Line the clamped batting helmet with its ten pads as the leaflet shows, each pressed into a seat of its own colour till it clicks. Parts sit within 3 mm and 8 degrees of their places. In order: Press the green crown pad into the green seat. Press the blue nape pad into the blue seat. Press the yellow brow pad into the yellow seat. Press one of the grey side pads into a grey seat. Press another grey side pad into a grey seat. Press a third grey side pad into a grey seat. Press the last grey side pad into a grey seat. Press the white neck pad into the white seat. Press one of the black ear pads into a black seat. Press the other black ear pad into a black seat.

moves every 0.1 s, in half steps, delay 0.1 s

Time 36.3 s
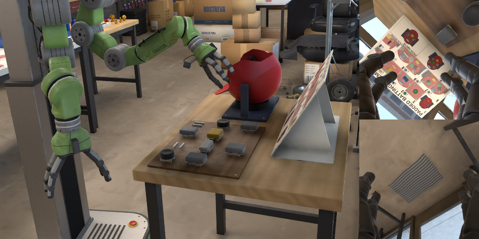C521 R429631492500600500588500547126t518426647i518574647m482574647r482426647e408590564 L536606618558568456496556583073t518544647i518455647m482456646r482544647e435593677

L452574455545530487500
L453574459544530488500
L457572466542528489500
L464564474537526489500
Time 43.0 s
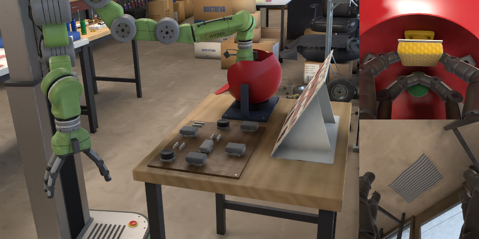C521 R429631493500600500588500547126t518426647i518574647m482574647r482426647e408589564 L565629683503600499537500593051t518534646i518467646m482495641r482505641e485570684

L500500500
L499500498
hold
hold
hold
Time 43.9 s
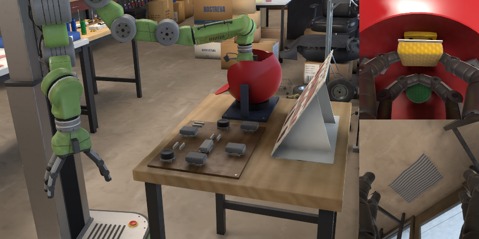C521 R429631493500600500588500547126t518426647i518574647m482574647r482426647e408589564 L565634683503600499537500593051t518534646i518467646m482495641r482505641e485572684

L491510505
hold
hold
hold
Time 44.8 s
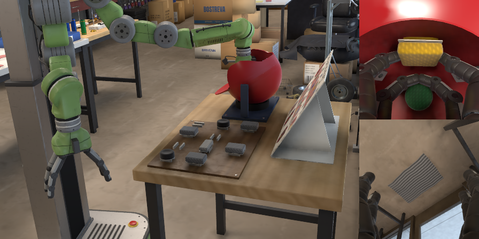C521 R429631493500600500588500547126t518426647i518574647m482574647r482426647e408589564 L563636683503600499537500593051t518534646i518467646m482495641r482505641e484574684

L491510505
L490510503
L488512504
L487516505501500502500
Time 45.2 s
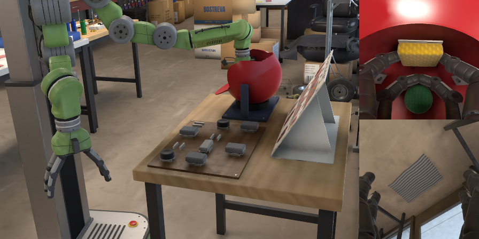C521 R429631493500600500588500547126t518426647i518574647m482574647r482426647e408589564 L562637683504600499537500593051t518534646i518467646m482495641r482505641e483575685

L485520506
L485520506
L485522506
hold
L487520505
L494508501
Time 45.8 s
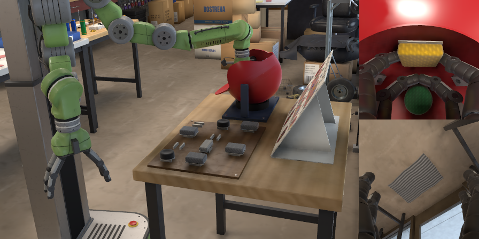C521 R429631492500600500588500547126t518426647i518574647m482574647r482426647e408589564 L562638684504600499537499593051t518534646i518467646m482495641r482505641e482576685

L500498500
L502496499
L502494499
hold
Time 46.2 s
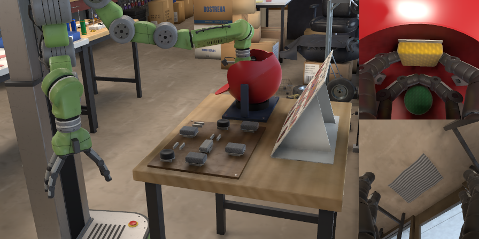C521 R429631493500600500588500547126t518426647i518574647m482574647r482426647e408589564 L562638684503600499537500593051t518534646i518467646m482495641r482505641e483575684

hold
Lt500474492i500537487m500519489r500481489
L500496500t500491499i500514498m500507497r500493497
Lt500501500i500500501m500499500r500501500
L498498501t500501500i500499500
L498498501t500501500i500499500m500499500r500501500
L500494500t500501500i500498500m500498500r500501500
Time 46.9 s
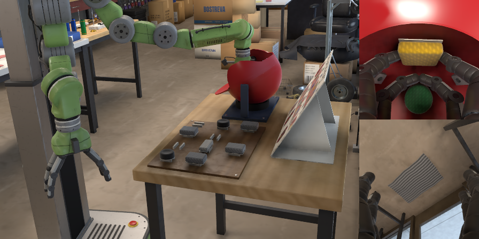C521 R429631493500600500588500547126t518426647i518574647m482574647r482426647e408589564 L562637683503600499537500593055t518537646i518465647m482493641r482507641e483574684

L502480499t500505499i500495499m500492501r500508501
L500466500t500510500i500491500m500479504r500521504
L482452509497502499500t500508501i500494500m500473505r500527505
L462444518494504497500t500500501i500501500m500480503r500520503
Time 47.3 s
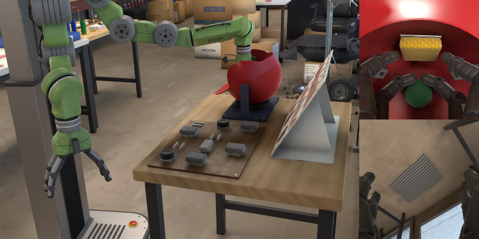C521 R429631493500600500588500547126t518426647i518574647m482574647r482426647e408589564 L563633683503600499537500593065t518542646i518461646m482486643r482515643e483573684

L432452522491506496500i500503500m500487501r500512501
L408468519488506495500t500495500i500504500r500506500e417536514
L398484500488506495500t500496500i500503500
L402494477490506494500t500496500
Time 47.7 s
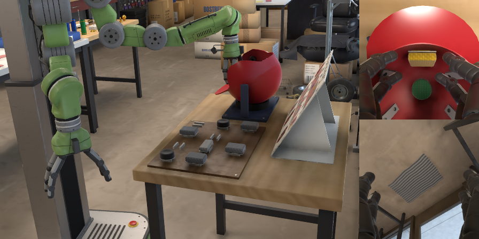C521 R429631493500600500588500547126t518426647i518574647m482574647r482426647e408589564 L550624687508599493541504591065t518542647i518460647m482464646r482535646e470578687

L413504451492504493500
L424510429494502494500
L438514417496502493500
L448516410496500493500
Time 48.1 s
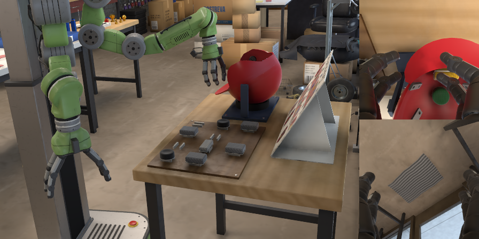C521 R429631493500600500588500547126t518426647i518574647m482574647r482426647e408589564 L531623677514598487544505590060t518538647i518462647m482463646r482537646e449585685

L453516407497498490500
L455516406497498490500
L455516406497498490500
L458514407496496488500
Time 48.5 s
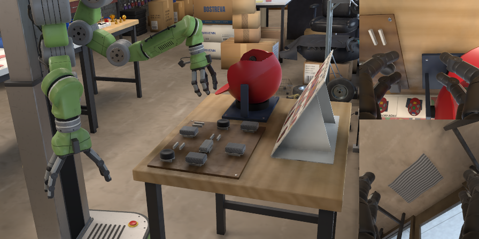C521 R429631492500600500588500547126t518426647i518574647m482574647r482426647e408589564 L521627656522597486543503590060t518538647i518462647m482463646r482537646e436590681

L458514407496496488500
L456514408496498488500
L454514409495498487500
L452516412495496487500
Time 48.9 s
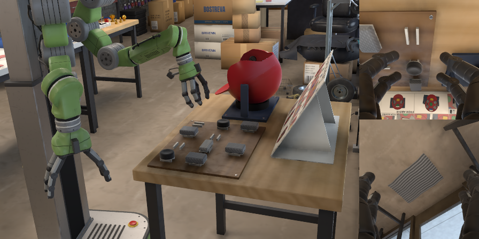C521 R429631492500600500588500547126t518426647i518574647m482574647r482426647e408589564 L512630635531594486541501591060t518538647i518462647m482463646r482537646e428592680

Re500498500 L450518418493496488500e483520502
L451518424493498486500
L460520446494498489500
L472518469496500493500
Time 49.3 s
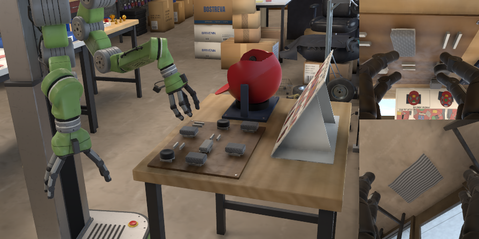C521 R429631492500600500588500547126t518426647i518574647m482574647r482426647e408589564 L502634617541590484538499593060t518538647i518462647m482463646r482537646e424596681

L486512487
L496504497497500499500
hold
hold
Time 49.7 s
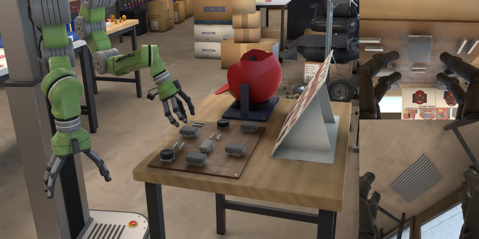C521 R429631492500600500588500547126t518426647i518574647m482574647r482426647e408589564 L498637612544588483537500593060t518538647i518462647m482463646r482537646e423597681

hold
hold
L497498504
hold
hold
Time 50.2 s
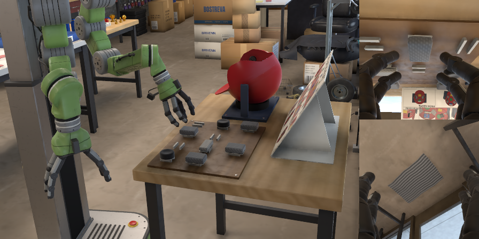C521 R429631492500600500588500547126t518426647i518574647m482574647r482426647e408589564 L498636612544588482537500593060t518538647i518462647m482463646r482537646e423597682

hold
L512510498
L525522491t500497500i500503500m500502501r500498501
L527528490t500495500i500505500m500504501r500495501
L525530491500500500500t500498500i500501500m500500501r500499500
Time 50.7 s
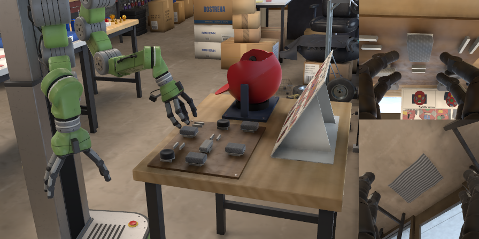C521 R429631492500600500588500547126t518426647i518574647m482574647r482426647e408589564 L501639611544588482537500593059t518538647i518463647m482463646r482537646e425598680

L516526496t500491498i500512498m500513498r500487498
L504520500t500498500i500502500m500502500r500498500
L497512504t500492499i500511498m500511498r500489498
Lt500502501i500497501m500496501r500504501
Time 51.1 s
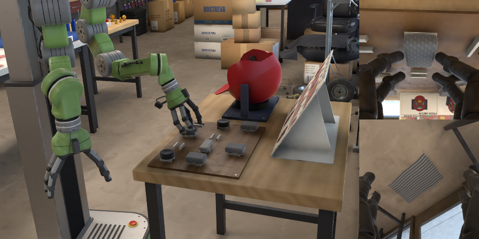C521 R429631492500600500588500547126t518426647i518574647m482574647r482426647e408589564 L505645609543588483537500593043t518530646i518471646m482471646r482528646e427599678

hold
Lt500501500i500498501m500501501r500499501
Lm500510500r500490500
Lm500513500r500488500
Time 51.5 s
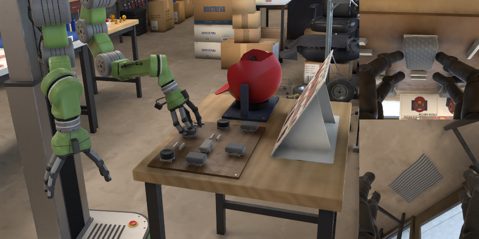C521 R429631492500600500588500547126t518426647i518574647m482574647r482426647e408589564 L505645610544588482537500593047t518531647i518469647m482469647r482530647e426599678

Lm500512500r500488500
Lt500487497i500519495m500514494r500486494
Lt500498500i500502500m500502500r500498500
Lt500499500i500503500m500502500r500498500
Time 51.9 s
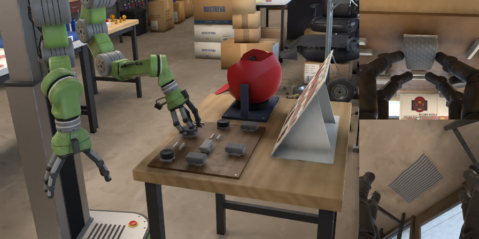C521 R429631492500600500588500547126t518426647i518574647m482574647r482426647e408589564 L505645610544588482537500593041t518529646i518472646m482485646r482515646e426599678

Lt500486496i500520494m500516494r500485494
Lt500474490i500537484m500533481r500468482
Lt500468487i500543478m500536476r500464476
Lm500529480r500471481
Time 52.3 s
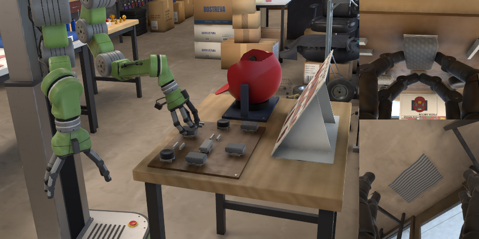C521 R429631492500600500588500547126t518426647i518574647m482574647r482426647e408589564 L505645610544588482537500593038t518528646i518474646m482495642r482506642e426599678

Lt500469487i500543478m500530480r500470481
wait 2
L499480503498498501500
L504458507495496503500
L515450519490488507500
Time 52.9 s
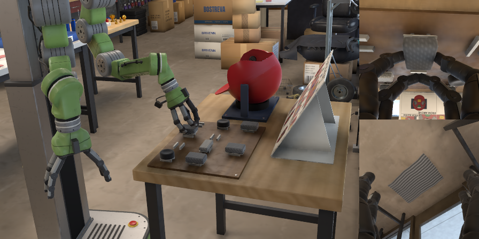C521 R429631492500600500588500547126t518426647i518574647m482574647r482426647e408589564 L505642610543588482536501593037t518527646i518474646m482495642r482505642e427599678

L526450532484478513500
L529450539481474515500
L531452547481474515500
L530454552482474517500
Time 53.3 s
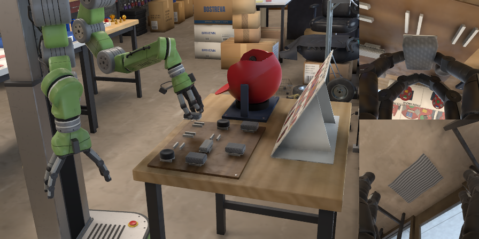C521 R429631492500600500588500547126t518426647i518574647m482574647r482426647e408589564 L511632616538590477521516597037t518527646i518474646m482495642r482505642e428596678

L526454554480474517500
L525454557480474517500
L525454561482474517500
L525454564482474517500
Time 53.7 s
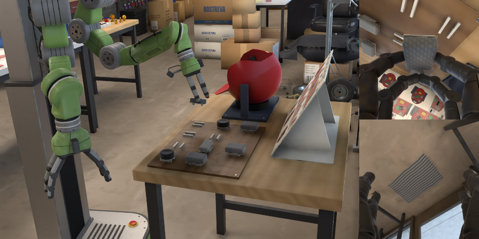C521 R429631492500600500588500547126t518426647i518574647m482574647r482426647e408589564 L517622628532590470498532595037t518527646i518474646m482495642r482505642e431591679

L522456568482474517500
L521456570482474517500
L522456572480474517500
Re500498500 L521456575479474516500e525482514
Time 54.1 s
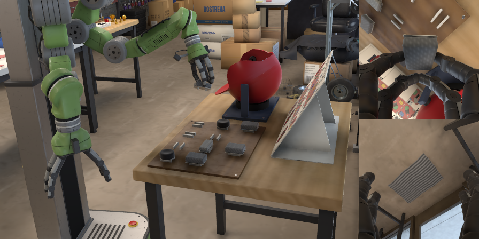C521 R429631492500600500588500547126t518426647i518574647m482574647r482426647e408589564 L522612642527589463475544587037t518527646i518474646m482495642r482505642e435586681

L522458576481474515500e527486517
L524464576482474517500e533484519
L524466576480474517500e534484523
L526472575479474516500e535486524
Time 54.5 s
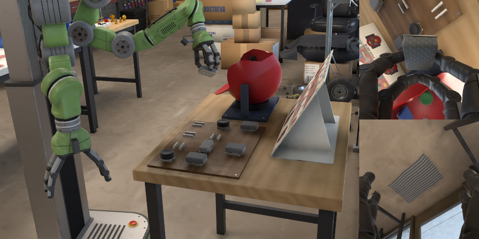C521 R429631493500600500588500547126t518426647i518574647m482574647r482426647e408588564 L527604658524586454453552572037t518527646i518474646m482495642r482505642e441582685

Re500502500 L530478570481474515500e532478526
Re500504500 L535486565480474513500e533478528
L538492559478474514500
L544502549478472514500
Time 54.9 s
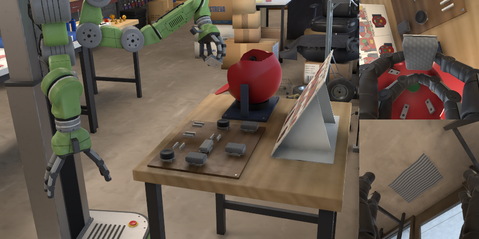C521 R429631492500600500588500547126t518426647i518574647m482574647r482426647e408589564 L534599673524580445435555552037t518527646i518474646m482495642r482505642e448577690

L550510539480472513500
L555522527481472510500
L559530517481472510500
L562540506481470510500
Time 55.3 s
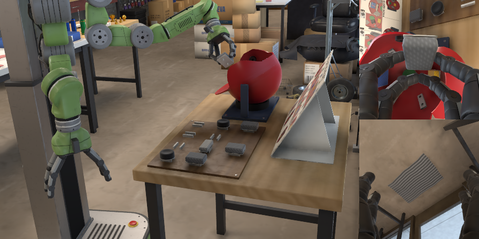C521 R429631493500600500588500547126t518426647i518574647m482574647r482426647e408589564 L546603680528573438421554528037t518527646i518474646m482495642r482505642e457576696

L567546494481470510500
L568554482480470508500
L568558475481470508500
L567562469481470508500
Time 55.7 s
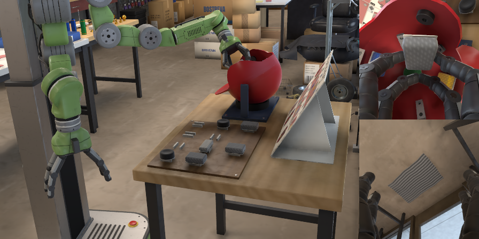C521 R429631493500600500588500547126t518426647i518574647m482574647r482426647e408589564 L562613678535566433413549502037t518527646i518474646m482495642r482505642e465578698

L561560466483472507500
L546548471487478505500
L531532477492484502500
L514516488497492499500
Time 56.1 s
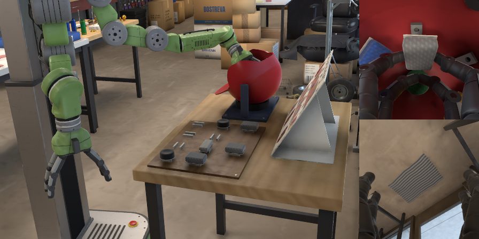C521 R429631493500600500588500547126t518426647i518574647m482574647r482426647e408589564 L574624672543560433411542481037t518527646i518474646m482495642r482505642e472580697

L502506495
hold
hold
hold
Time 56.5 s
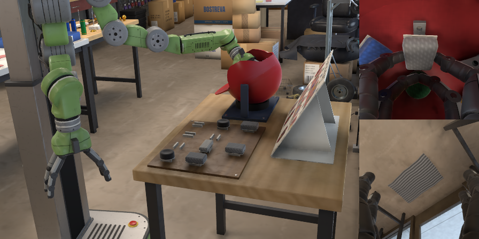C521 R429631493500600500588500547126t518426647i518574647m482574647r482426647e408589564 L575626671545559433412542479037t518527646i518474646m482495642r482505642e472580696

hold
L497498499
L496498497
hold
hold
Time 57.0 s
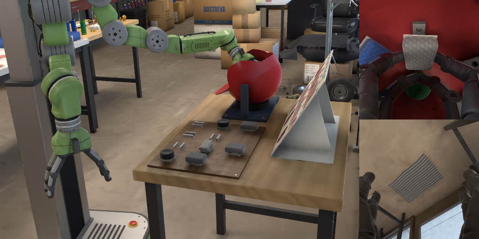C521 R429631493500600500588500547126t518426647i518574647m482574647r482426647e408589564 L575626671545560433412542479037t518527646i518474646m482495642r482505642e472581696

hold
L505502488498498501500
L510504477
L508504477
L507500483
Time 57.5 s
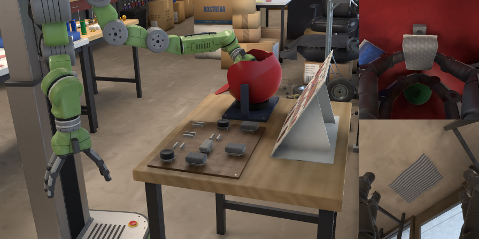C521 R429631493500600500588500547126t518426647i518574647m482574647r482426647e408589564 L577626668545559433412542478037t518527646i518474646m482495642r482505642e473580695

L502498490
hold
L498498501
hold
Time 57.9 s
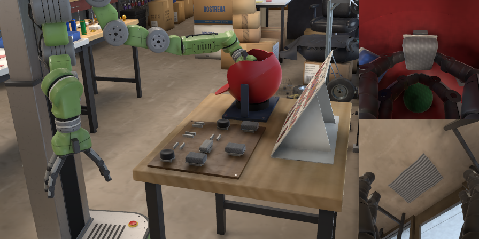C521 R429631493500600500588500547126t518426647i518574647m482574647r482426647e408589564 L578627665545559433412542478037t518527646i518474646m482495642r482505642e474580694

hold
L499500498499500503500
hold
L500500496
L501500493
